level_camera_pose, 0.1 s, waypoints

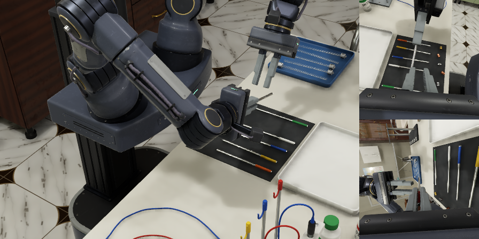R 125 774 1018, 54 34 77, -19 94 -28, 5. L 157 769 1097, -32 79 -52, -88 -4 48, 18. Camera 896, -3 62 78, 100 5 0
R531694505554534577481594472005 L539692524468579448412496548018

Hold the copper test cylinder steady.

R529694502554534577481594472000 L536693526475583450407492535018
